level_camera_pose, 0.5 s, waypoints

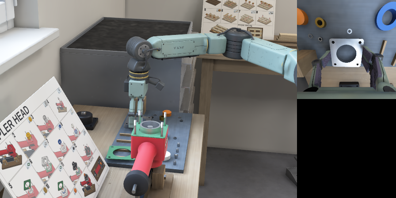R -20 609 1463, 0 100 0, -14 0 -99, 83. Base. Camera 628, 1 34 94, 100 -3 0
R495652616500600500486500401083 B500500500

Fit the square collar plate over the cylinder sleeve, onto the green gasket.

R498621587500600500486500401075
